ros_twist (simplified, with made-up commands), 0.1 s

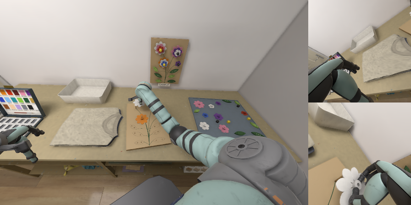R 603 -234 95, 0 -1 -100, 97 -25 0, 8, tips 14 23 91, 16 49 92, 6 37 55. L 419 207 253, 0 0 -100, -100 0 0, 81, tips 13 10 103, 18 -89 104, 3 -90 105. Base. Head -30 40. Camera 115 -42 607, 60 -38 -70, -50 -87 5

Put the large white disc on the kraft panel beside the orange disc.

right_twist: {linear: {x: 0.078, y: 0.087, z: -0.058}, angular: {x: 0.00, y: 0.03, z: 0.21}}
right_gripper: {position: 0.000}
right_thumb: {thumb_x: 0.000, thumb_y: 0.000, thumb_z: 0.000}
right_index: {index_x: 0.000, index_y: 0.000, index_z: 0.000}
right_middle: {middle_x: 0.000, middle_y: 0.000, middle_z: 0.000}
left_twist: {linear: {x: 0.000, y: 0.000, z: 0.000}, angular: {x: 0.00, y: 0.00, z: 0.00}}
left_gripper: {position: 0.081}
left_thumb: {thumb_x: 0.000, thumb_y: 0.000, thumb_z: 0.000}
left_index: {index_x: 0.000, index_y: 0.000, index_z: 0.000}
left_middle: {middle_x: 0.000, middle_y: 0.000, middle_z: 0.000}
cmd_vel: {linear: {x: 0.000, y: 0.000}, angular: {z: 0.00}}
head: {pan: 0.00, tilt: 0.00}
